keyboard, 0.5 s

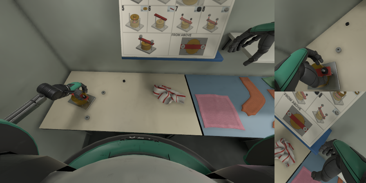R 394 238 325, -1 100 0, -14 0 99, 65, tips 15 7 124, 21 86 126, 4 86 125, -13 87 122, -28 89 109. L -346 536 330, 0 100 0, -4 0 -100, 41, tips 14 -19 125, 24 -74 125, 6 -75 125, -10 -41 66, -21 -40 59. Base. Head 2 55. Camera 1431, 0 83 55, 100 0 0

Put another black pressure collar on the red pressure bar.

L> d70 r32 w61 e4 little 1 0 1
